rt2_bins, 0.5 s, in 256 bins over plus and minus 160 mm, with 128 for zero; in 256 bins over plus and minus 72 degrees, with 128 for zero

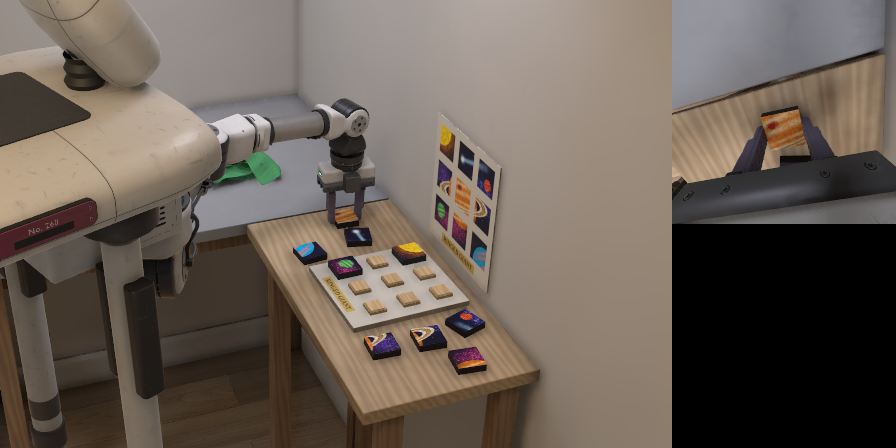R 869 242 16, -1 1 -100, 91 -40 -1, 48. Camera -448 -1127 1126, 59 62 -51, 73 -68 2

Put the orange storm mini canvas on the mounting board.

0 127 125 154 128 128 126 150
